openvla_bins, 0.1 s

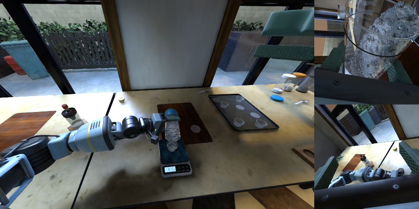R 169 -95 157, -75 -36 55, 63 -15 76, 110. L 84 96 513, 92 2 40, -28 75 60, 66. Base. Head 7 39. Camera 497, 0 -78 -63

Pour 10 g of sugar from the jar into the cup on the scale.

128 128 128 128 128 128 255 128 128 128 128 128 128 127 128 128 128 128 128
